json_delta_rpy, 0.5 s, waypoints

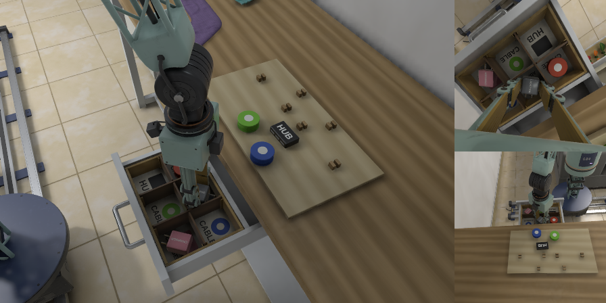R 647 -419 49, 0 0 -100, 68 73 0, 52. Base. Camera 495 -850 755, 30 55 -78, 88 -47 0

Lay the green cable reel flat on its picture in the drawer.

{"arm": {"position": {"x": 0.1, "y": 0.0, "z": 33.9}}, "base": {"forward": 0.1, "left": -0.1, "turn_left": 0.0}}
